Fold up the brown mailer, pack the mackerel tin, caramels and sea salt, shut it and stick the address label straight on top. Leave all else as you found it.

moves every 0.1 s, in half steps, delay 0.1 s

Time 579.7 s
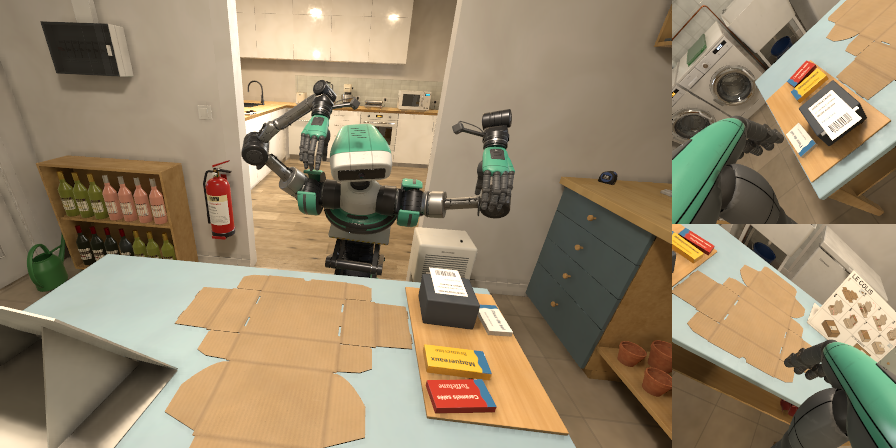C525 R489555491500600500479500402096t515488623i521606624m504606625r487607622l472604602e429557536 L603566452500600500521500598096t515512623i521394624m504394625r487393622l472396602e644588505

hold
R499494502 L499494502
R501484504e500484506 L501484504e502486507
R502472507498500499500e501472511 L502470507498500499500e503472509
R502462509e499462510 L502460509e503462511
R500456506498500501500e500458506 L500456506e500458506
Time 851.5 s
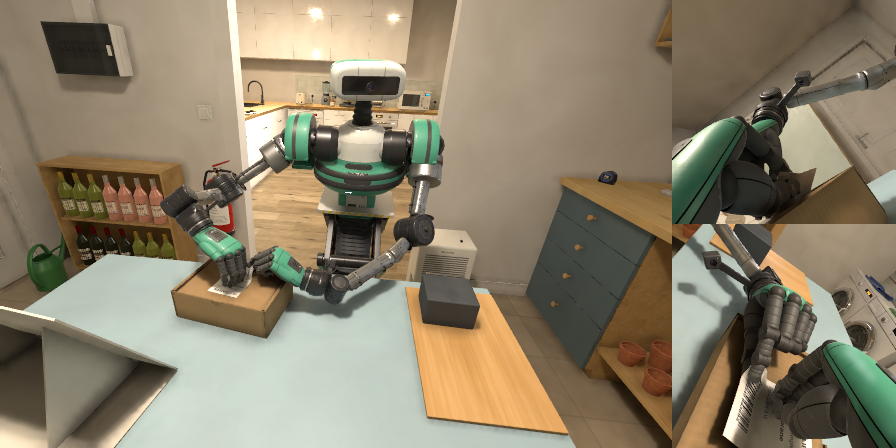C525 R443607407513599493589485457000t515547623i522553626m503548625r487551621l473553609e410584498 L451604416407535513534594496000t517460625i517447625m506455563r490457556l478458551e563599461

R501520502i498489495 L502492501t500500499i499498500
Lt501499499i500497500
L502498499t502499499i500496500
R500520500 L507498498t501504499i499493500m500501504r500502504l501502502
L515500498t500504499r500501503l500501503e522502496
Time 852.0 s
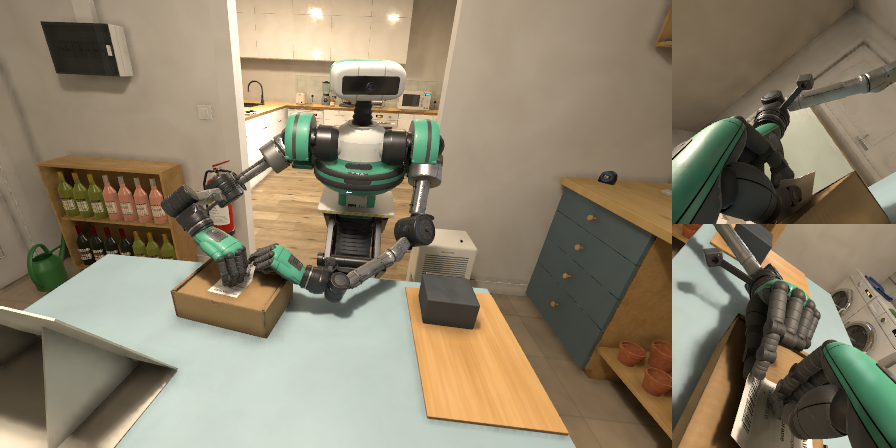C525 R444607408514599493589485457000t514547622i521554625m503549625r487551621l473553609e410585498 L451603417407534513534594495003t517467625i516443625m506456564r490457557l478458551e564599461

L525500499500500500500m500501508r500502507l501502505
L532500497t498501499r500500504l500501504
L532500497m500499504r500500504
L532500499t499498498m500500502r500500502l500500502
Rt502509496i499488496r500496500l499496500 L542486492500500494500t499497498m500500502r500500502
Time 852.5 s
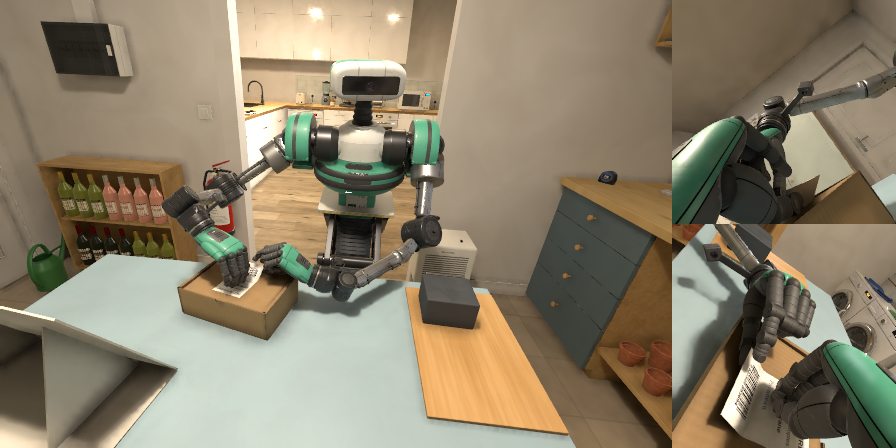C525 R445607408514599493589484458000t515549622i521557626m503548624r487551621l473553609e410585498 L457602418407534513533594495010t514472625i515439625m507456572r490459563l478460557e570601462

Rt501503499i499490497m501499499r500498501l499497500 L563458479499500483500t500495498l501500502
Rt501504498i499489496r500501500l500501500 L571438471497498474500t501494499m500500502r500500501
Rt501506498i499488496m501498499r500502500 L568432468495496467500t502489498r500501501e582452462
Rt500504499i500490497m500499500 L565440465494496463500t500490498
Rt500497501i500494498m500501500 L568446462497494462500r500501501l500501501
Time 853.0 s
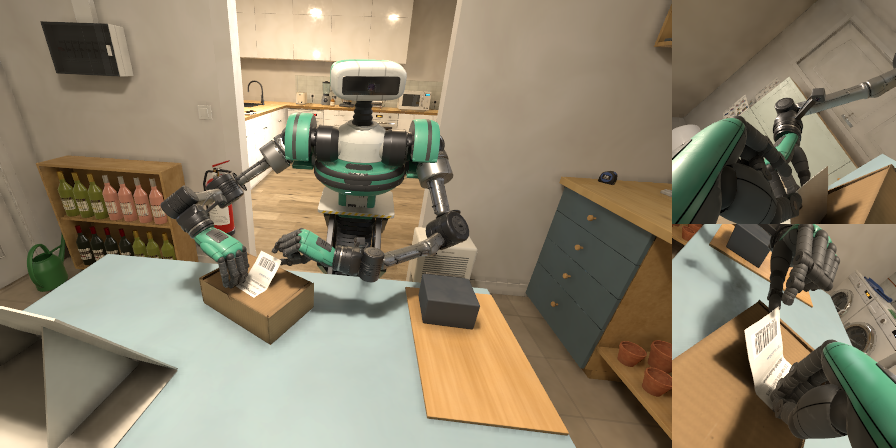C525 R444608407514599493589484457000t516548622i521556626m504549625r487551621l473553609e410585498 L473590412417555510555583493007t514470624i515439625m507457574r490459565l479460559e589591454

L573452459497492460500t501493499
L575460459497492462500
Rt500505497i499492497m500498499 L558468467496492470500e547428483
Rt501512495i499488496m500496499 L526484483t500501501e524460490
Rt502514494i499486495m500496498 L504498493t500502501
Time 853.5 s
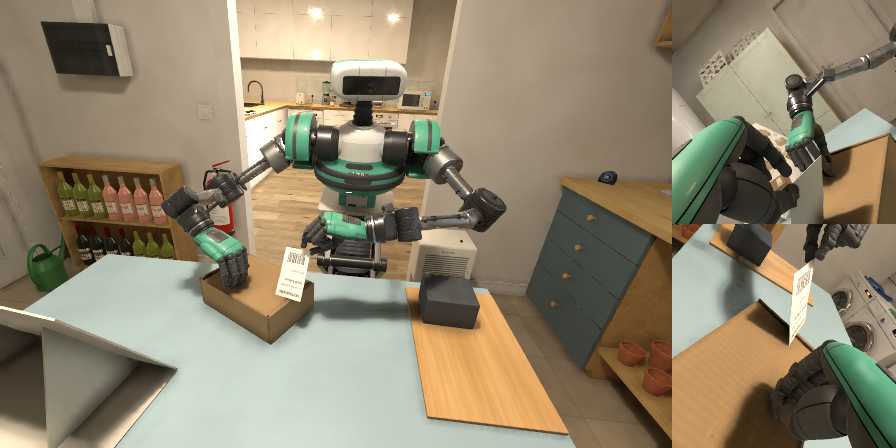C525 R444608407514599493589485457000t516548622i521556626m504548624r487551621l473553609e410585498 L489581403435576504576565495000t515463623i515439625m507457574r490460566l478461560e604572447

Lt500503501
Lt500503501
Lt500503501
Lt500503500
L496500499
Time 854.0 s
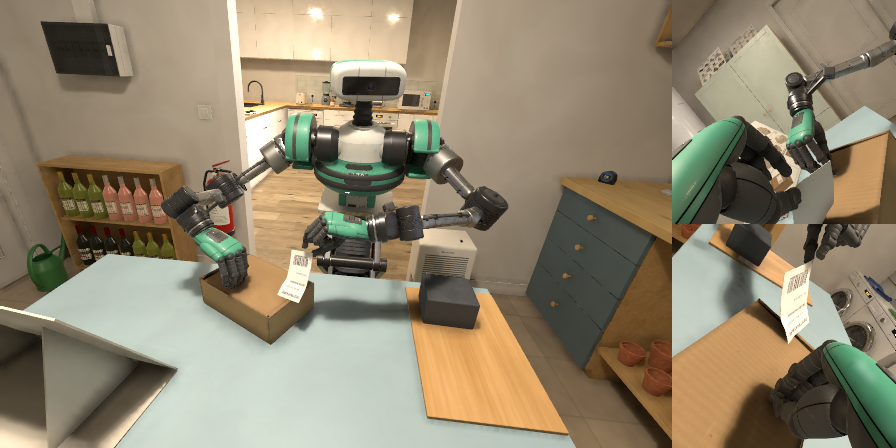C525 R444608407514599493589484457000t516549622i522555626m504548624r487551621l473553609e410585498 L489582403436576504576565495005t515467625i515439625m507457574r490460566l478461560e604572447

Rt501509496i498488495m501498499
Rt500499500i499494498m501500500 L496502499
Rt499496501i499496499m500501501
Rt499496501i500496499
hold
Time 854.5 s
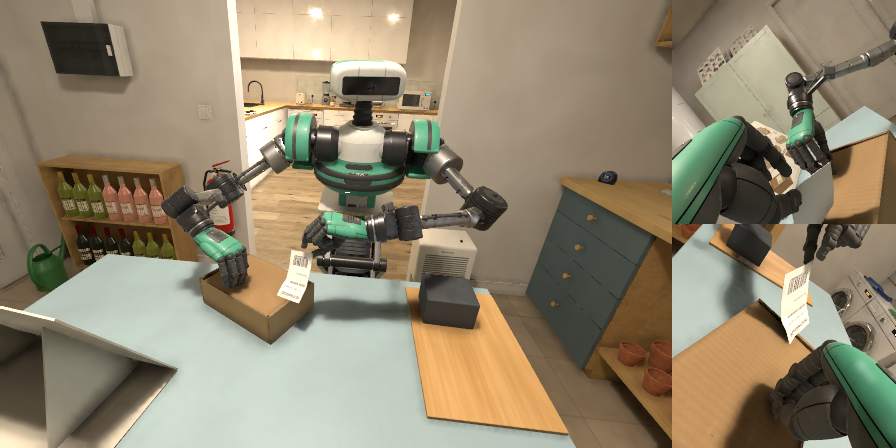C525 R444608407514599493589484457000t516546622i521556626m504549625r487551621l473553609e410585498 L489582403436576504576565495006t515468624i515439625m507457574r490460566l478461560e603573447

R498512501t499498500
R497506503
R497498503
R499490502
R500464500
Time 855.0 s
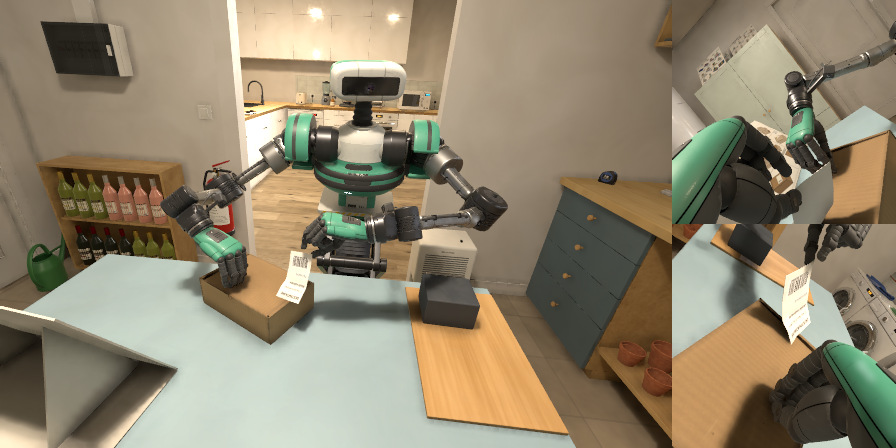C525 R444607407513599494589486457000t515545622i522555626m504548625r487551621l473553609e410585498 L489582403436576504576564495006t515469624i515439625m507457574r490460566l478461560e603573447

R500440500 Lt500500501
R500428500
R500432500
R500456500 L500500500
Lt501499500
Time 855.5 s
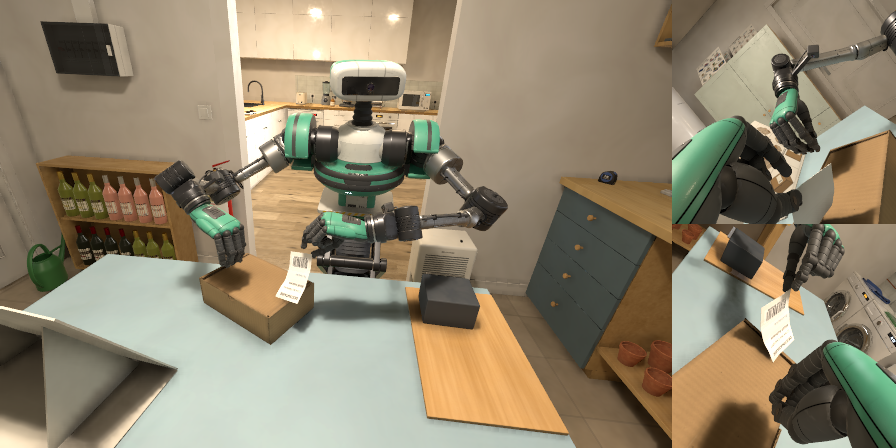C525 R444591407513599494589486458000t515545622i522554626m504548625r487551621l473553609e409580494 L489582403436576504576564495006t515469625i515439625m507457574r490460566l478461560e603572447

hold
Lt500499499
hold
Rt499495502i500503501m500500499
Rt498481504i499518503m501493488r501494494l501498498
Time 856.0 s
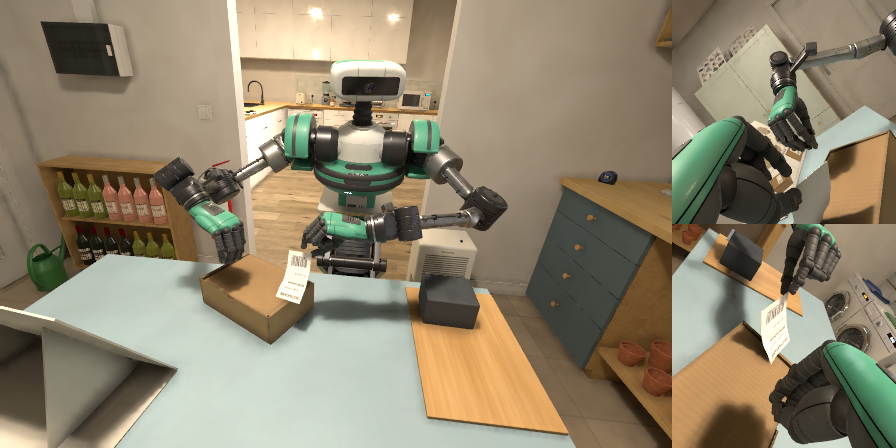C525 R444591407513599494589486458000t516545622i522555626m504548624r487551621l473553609e409580494 L489582403436576504576564495005t515467624i515439625m507457574r490460566l478461560e603572447

Rt498467505i497536502m502489470r503484476l507488489
Rt496452500i495542497m502493461r503486457l509482469 Lt500501500
Rt501461497i496528496m501503465r501497456l504489459
Rt502477496i497517495m500506481r500504474l500499468
Rt502489497l499503484
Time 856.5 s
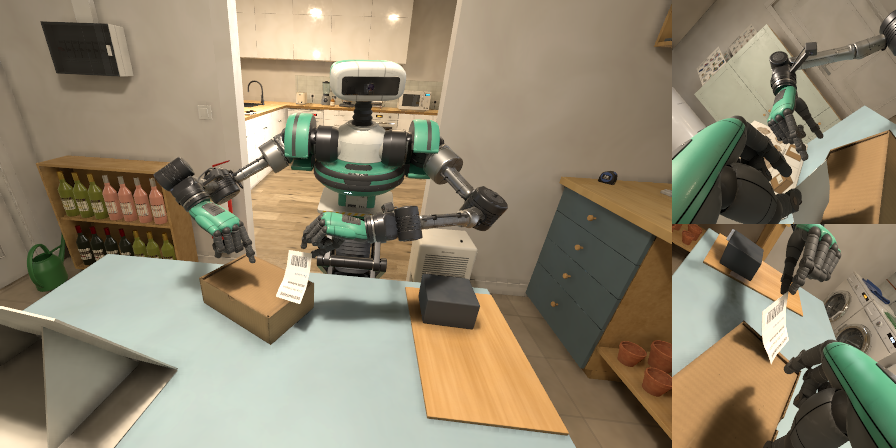C525 R444591407513599494589486458065t514492624i517601625m506542576r490538570l479537567e409580494 L489582403436576504576564495006t515468624i515439625m507457574r490460566l478461560e603572447

Rt501496499i499504499m500501498r500500498
Ri499502500r500500498l500500498
R500498500498506499500t500510502i499488502r500502497l500501497
R502496501495518496500t500516502i499488502
R504496501494528492500t500515501i500489501l500501498e484502541
